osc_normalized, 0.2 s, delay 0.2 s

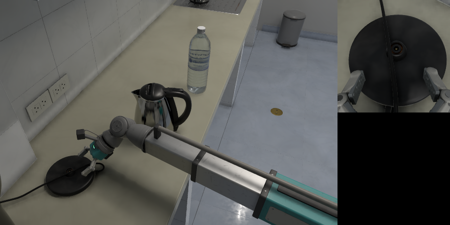R 649 -657 45, 80 -3 -60, -4 -100 0, 70. Camera 629 4 797, -31 -69 -66, -91 40 0

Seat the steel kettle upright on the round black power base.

[0.000, -0.001, -0.017, 0.005, 0.023, 0.020, 0.17]
